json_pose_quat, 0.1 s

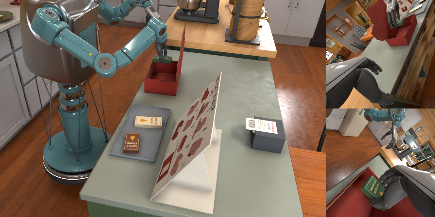R 525 21 134, 14 6 -99, -6 100 6, 45, tips 15 16 125, 22 75 125, 4 76 125. L 392 370 143, 0 0 -100, -90 43 0, 75, tips 15 -2 124, 21 -92 126, 4 -92 125. Base. Camera 796 -1318 739, -15 82 -56, 98 21 4
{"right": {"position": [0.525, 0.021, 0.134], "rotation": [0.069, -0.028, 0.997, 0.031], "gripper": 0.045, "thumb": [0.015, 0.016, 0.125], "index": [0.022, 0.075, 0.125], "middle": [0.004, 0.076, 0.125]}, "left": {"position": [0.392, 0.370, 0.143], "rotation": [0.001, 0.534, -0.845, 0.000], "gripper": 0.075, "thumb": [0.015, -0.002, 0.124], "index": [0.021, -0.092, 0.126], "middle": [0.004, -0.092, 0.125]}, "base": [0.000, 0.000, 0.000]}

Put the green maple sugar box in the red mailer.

{"right": {"position": [0.524, 0.035, 0.134], "rotation": [0.071, -0.033, 0.996, 0.034], "gripper": 0.030, "thumb": [0.016, 0.028, 0.123], "index": [0.021, 0.068, 0.124], "middle": [0.004, 0.071, 0.124]}, "left": {"position": [0.392, 0.370, 0.142], "rotation": [0.002, 0.534, -0.845, 0.000]}}
